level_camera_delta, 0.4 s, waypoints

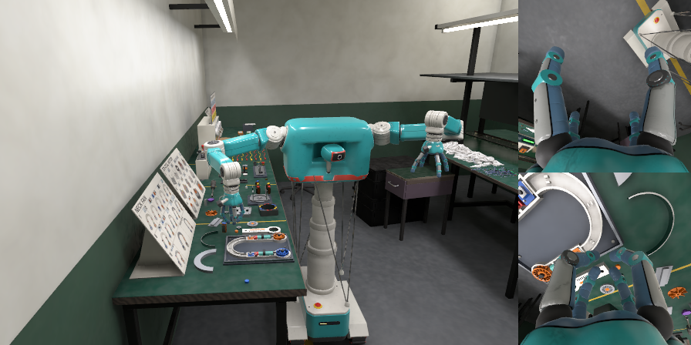R -121 615 1327, 0 100 0, -29 0 96, 24, tips 0 -19 123, 18 0 123, 0 18 123, -18 0 124. L 713 444 1423, 0 100 0, -100 0 -4, 126, tips 0 73 123, 73 0 123, 0 -73 123, -73 0 123. Base. Camera 1516, -1 30 96, 100 2 0

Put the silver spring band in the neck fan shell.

R371510511499447500501t500500500i500500500m500500500r500500500 L500500500t500500500 B500500500
